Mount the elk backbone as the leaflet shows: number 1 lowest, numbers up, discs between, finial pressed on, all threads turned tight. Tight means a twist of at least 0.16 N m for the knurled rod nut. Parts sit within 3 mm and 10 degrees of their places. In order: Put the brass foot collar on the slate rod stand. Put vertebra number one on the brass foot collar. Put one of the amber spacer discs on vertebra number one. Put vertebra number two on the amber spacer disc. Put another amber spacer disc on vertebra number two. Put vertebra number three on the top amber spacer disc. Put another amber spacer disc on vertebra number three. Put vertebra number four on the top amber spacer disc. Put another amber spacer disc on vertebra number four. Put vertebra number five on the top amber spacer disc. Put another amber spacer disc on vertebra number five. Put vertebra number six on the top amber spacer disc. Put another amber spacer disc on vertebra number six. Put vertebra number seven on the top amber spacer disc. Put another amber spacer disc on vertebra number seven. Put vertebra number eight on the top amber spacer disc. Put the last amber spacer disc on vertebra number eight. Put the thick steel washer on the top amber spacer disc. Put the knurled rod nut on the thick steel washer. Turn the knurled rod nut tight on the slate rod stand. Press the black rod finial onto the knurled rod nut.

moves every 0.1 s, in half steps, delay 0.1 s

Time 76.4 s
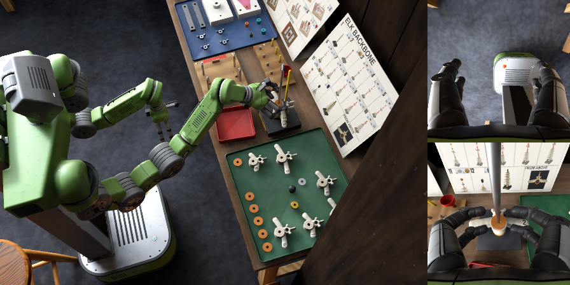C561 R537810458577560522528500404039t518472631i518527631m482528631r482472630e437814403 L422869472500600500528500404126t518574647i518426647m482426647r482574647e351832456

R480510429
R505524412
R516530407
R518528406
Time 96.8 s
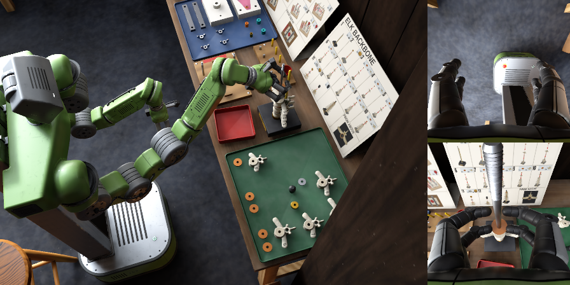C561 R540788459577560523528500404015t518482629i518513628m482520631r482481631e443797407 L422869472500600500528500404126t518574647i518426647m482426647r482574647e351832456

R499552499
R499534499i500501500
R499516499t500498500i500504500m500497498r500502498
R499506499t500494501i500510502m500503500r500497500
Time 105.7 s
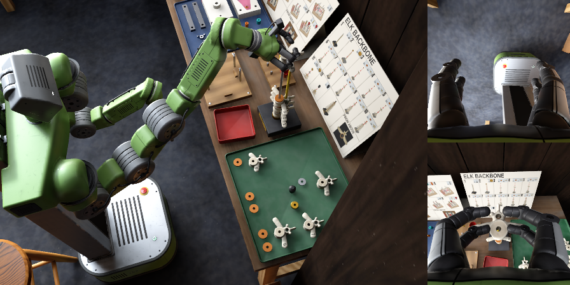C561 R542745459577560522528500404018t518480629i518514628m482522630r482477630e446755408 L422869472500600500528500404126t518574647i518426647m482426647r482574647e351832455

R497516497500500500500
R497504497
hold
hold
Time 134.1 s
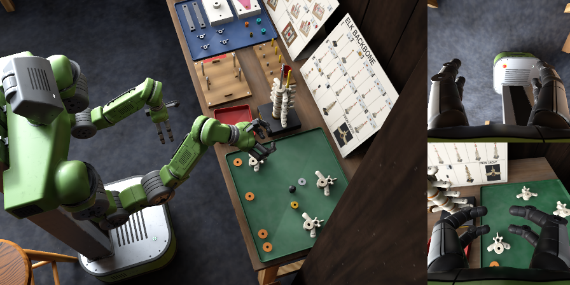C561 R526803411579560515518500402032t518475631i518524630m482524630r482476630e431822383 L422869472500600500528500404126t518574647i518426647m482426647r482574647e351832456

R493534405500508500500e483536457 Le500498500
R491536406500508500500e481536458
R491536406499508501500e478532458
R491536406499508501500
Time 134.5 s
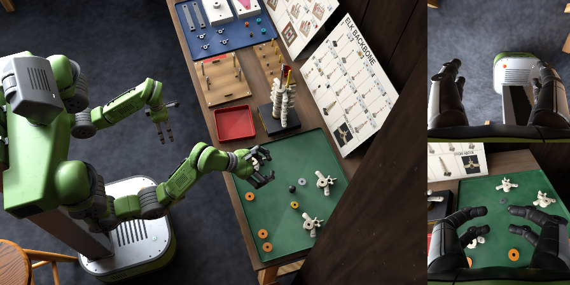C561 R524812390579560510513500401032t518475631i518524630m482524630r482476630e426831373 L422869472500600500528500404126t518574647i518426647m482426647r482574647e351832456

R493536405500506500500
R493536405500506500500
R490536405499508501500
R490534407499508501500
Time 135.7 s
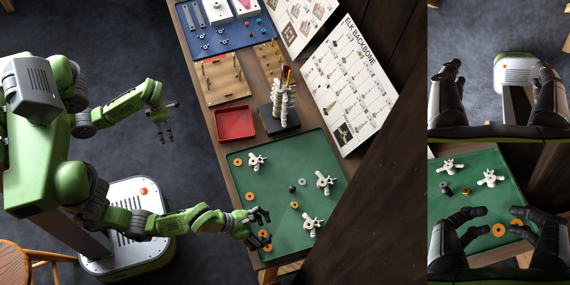C561 R521828347580560502502501400032t518475631i518524630m482524630r482476630e414841357 L422869472500600500528500404126t518574647i518426647m482426647r482574647e351832456

R497498500
hold
hold
R497498503
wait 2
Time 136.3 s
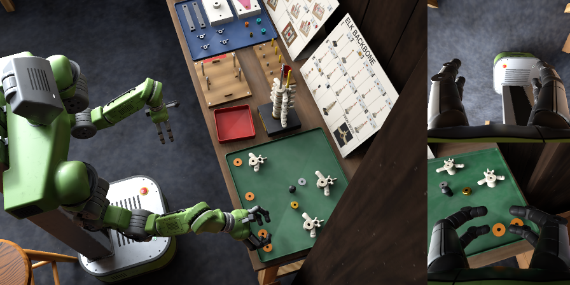C561 R521828347580560502502500400032t518475631i518524630m482524630r482476630e414841357 L422869472500600500528500404126t518574647i518426647m482426647r482574647e351832456

hold
R501518501
R503538500
R503540500
R500532500499500499500t500503500i500497500m500498500r500502500
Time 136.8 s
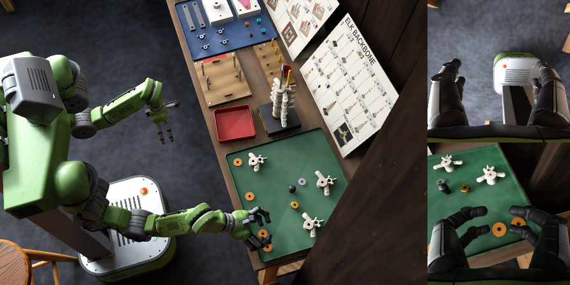C561 R521833347579561502502500400032t518475631i518524630m482524630r482476630e413843357 L422869472500600500528500404126t518574647i518426647m482426647r482574647e351832456

R497520500t500505500i500495500m500495500r500505500
R497508500t500505500
Rt500504500i500495500m500495500r500505500
Rm500496500r500501500
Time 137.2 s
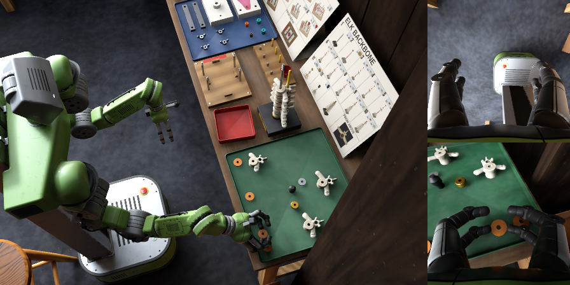C561 R522837347580560502502500400024t518480631i518520630m482521630r482480630e411845358 L422869472500600500528500404126t518574647i518426647m482426647r482574647e351832456

Rt500502500m500501500r500499500
Rt500498499i500499499m500498499r500503499
Rt500500498i500496498m500495497r500506497
Rm500494498r500506498
hold
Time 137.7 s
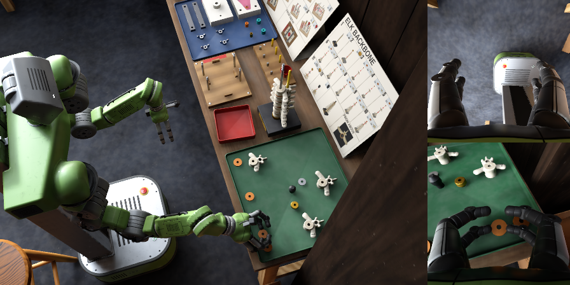C561 R522837347580560502502500400020t518481630i518517630m482520630r482480630e411845358 L422869472500600500528500404126t518574647i518426647m482426647r482574647e351832456

R499496501
R499480501
R499460501e521488497
R500438508e530476497
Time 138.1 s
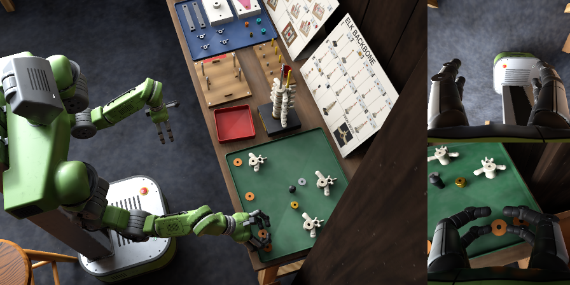C561 R522836347580560502502500400016t518481629i518514628m482520631r482480631e411844357 L422869472500600500528500404126t518574647i518426647m482426647r482574647e351832456

R502420517500498500500e540466497
R506418540500496500500
R508426563500494500500
R510426574500494500500
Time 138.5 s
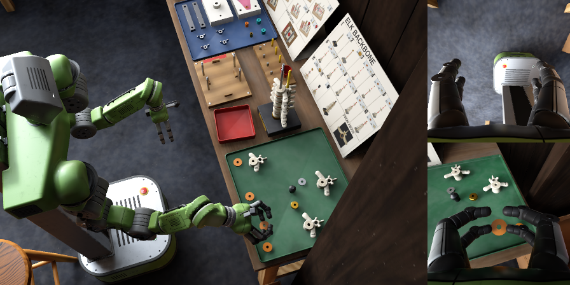C561 R523819354580560503504500400016t518481629i518514628m482520631r482480631e421836359 L422869472500600500528500404126t518574647i518426647m482426647r482574647e351832456

R510426574500494500500
R510428574500494500500
R510428574501492499500
R510428574501492499500
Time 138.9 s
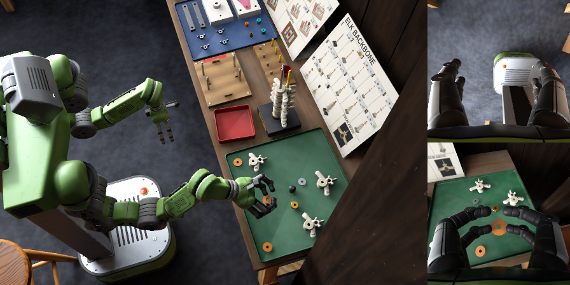C561 R525805368579560506508500400016t518481629i518514628m482520631r482480631e428827363 L422869472500600500528500404126t518574647i518426647m482426647r482574647e351832456

R510430574500492500500
R510430574500494500500
R510428574501494499500
R510428574501492499500
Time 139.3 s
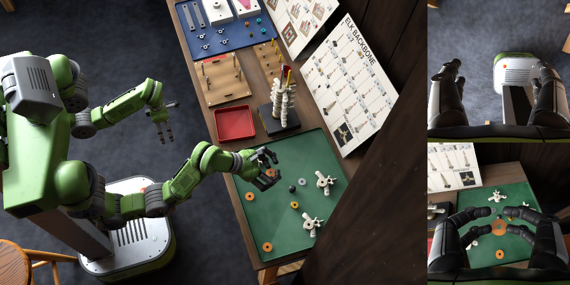C561 R528790385579561510513500401016t518481629i518514628m482520631r482480631e435815371 L422869472500600500528500404126t518574647i518426647m482426647r482574647e351832456

R509428573500492500500e533442543
R509428573500494500500
R510428574501494499500
R510430574500492497500
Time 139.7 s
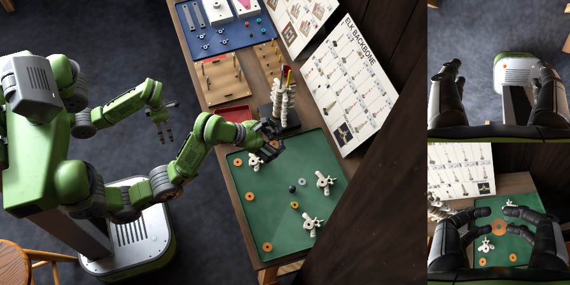C561 R531775401578561514518500402016t518481629i518514628m482520631r482480631e442801380 L422869472500600500528500404126t518574647i518426647m482426647r482574647e351832456

R509430573500492497500
R509428573501492499500
R510430574501494499500
R511438579500494497500
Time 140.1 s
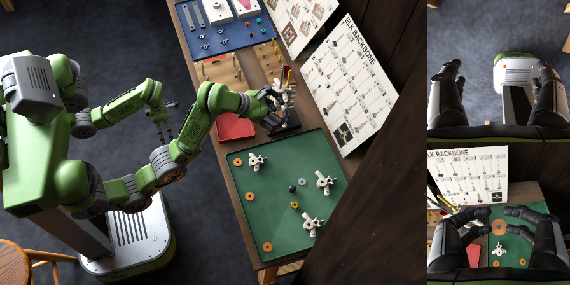C561 R534759418577561518523500403016t518481629i518514628m482520631r482480631e445784389 L422869472500600500528500404126t518574647i518426647m482426647r482574647e351832456

R512446586500492497500
R515462591
R515476594
R516490596
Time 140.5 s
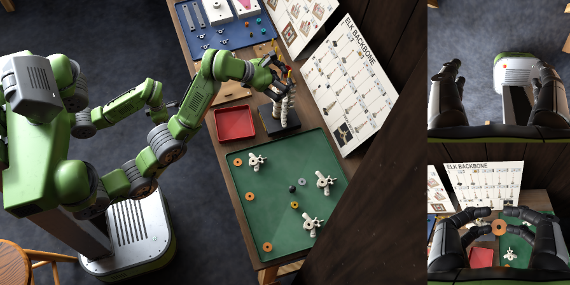C561 R537748437576561521527500404016t518482629i518514628m482520631r482480631e446768398 L422869472500600500528500404126t518574647i518426647m482426647r482574647e351832456

R515500591
R510512571
R506518546
R505526520
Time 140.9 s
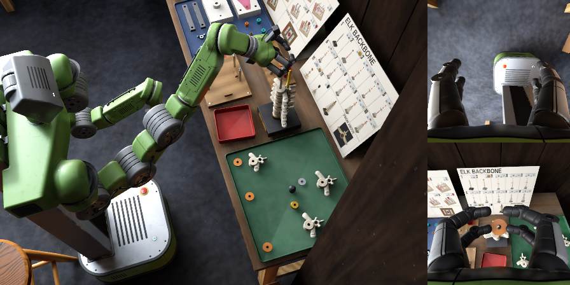C561 R540748457576561521527499404016t518481629i518514628m482520631r482480631e445759408 L422869472500600500528500404126t518574647i518426647m482426647r482574647e351832456

R503528506
R500518500
hold
hold
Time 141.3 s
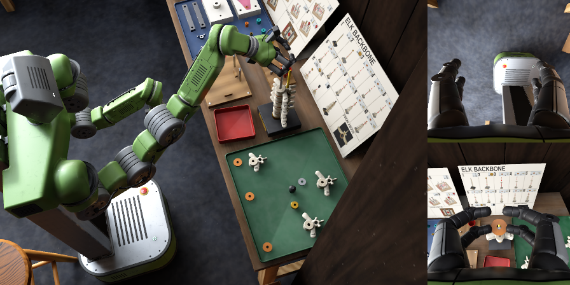C561 R541753459577560522527500404016t518482629i518514628m482520631r482480631e445763409 L422869472500600500528500404126t518574647i518426647m482426647r482574647e351832456

hold
hold
R500498494
hold
hold
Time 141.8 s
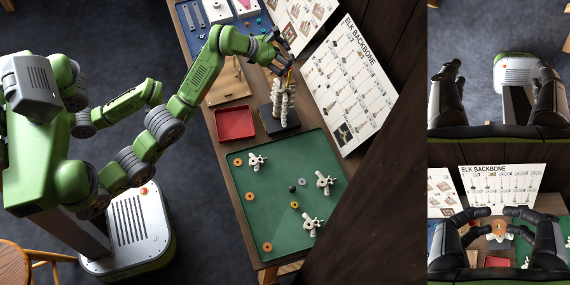C561 R541753459577560522527500404016t518482629i518514628m482520631r482480631e445763409 L422869472500600500528500404126t518574647i518426647m482426647r482574647e351832456

hold
R496504498
R495508497
R496508496
